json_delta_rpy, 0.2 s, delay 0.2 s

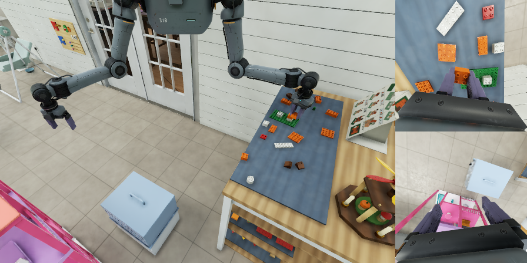R 415 -602 1006, 0 0 -100, 0 100 0, 94. L 246 635 995, 0 0 -100, -78 -63 0, 31. Base. Camera 1125 180 1698, -71 -7 -70, -8 100 -2

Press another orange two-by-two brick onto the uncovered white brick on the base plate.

{"left": {"position": {"x": -39.7, "y": -8.5, "z": -17.9}, "rotation": {"roll": 0.0, "pitch": -0.1, "yaw": 4.0}, "grip": 0.00}}
